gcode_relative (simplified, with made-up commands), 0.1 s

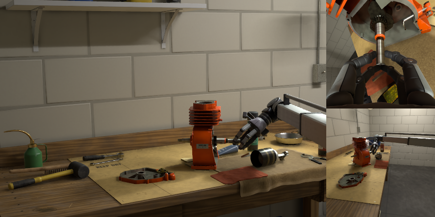R 562 -830 103, 61 54 -58, 12 -79 -60, 12, tips 18 -14 146, 18 14 146, -18 5 145, -18 -5 145. Camera 245 1074 531, 32 -94 -14, -95 -32 -2

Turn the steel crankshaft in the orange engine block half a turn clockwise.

G91 G1 X0.0 Y0.0 Z0.0 A0.0 B0.0 C0.0 S14.2
M100 (thumb) -0.3 -1.7 0.2
M100 (index) 0.0 1.7 0.0
M100 (middle) 0.0 2.4 0.4
M100 (ring) 0.0 -2.4 0.4
